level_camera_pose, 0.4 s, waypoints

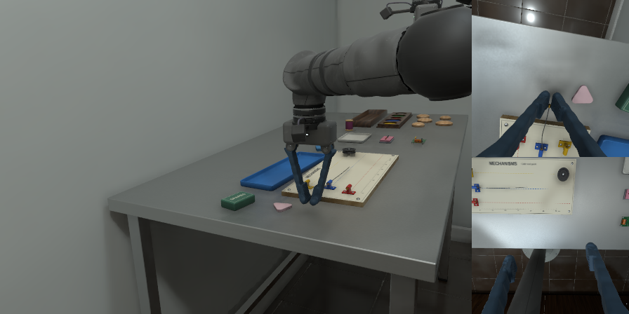R 476 63 1011, 0 100 0, 37 0 93, 124. L 138 290 757, 0 100 0, -85 0 53, 4. Camera 1181, -2 25 97, 100 6 0
R619516503500600500537500593124 L535572439500600500415500553004

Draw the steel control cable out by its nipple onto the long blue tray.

L522572419500600500415500553000
